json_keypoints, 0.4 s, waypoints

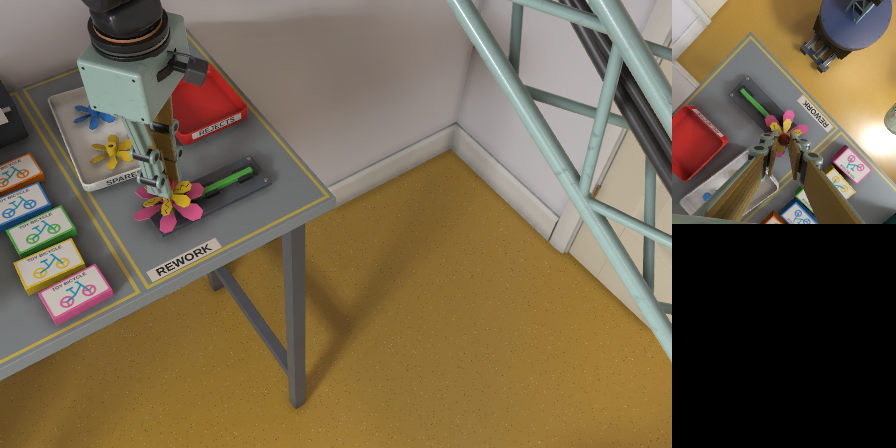R 850 137 87, 0 0 -100, -60 80 0, 20. Camera 164 361 871, 48 -38 -79, -58 -81 3
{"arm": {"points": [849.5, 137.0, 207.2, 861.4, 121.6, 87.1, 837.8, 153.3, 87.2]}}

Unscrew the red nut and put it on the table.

{"arm": {"points": [849.7, 136.8, 207.2, 865.3, 132.3, 87.2, 834.5, 141.2, 87.1]}}
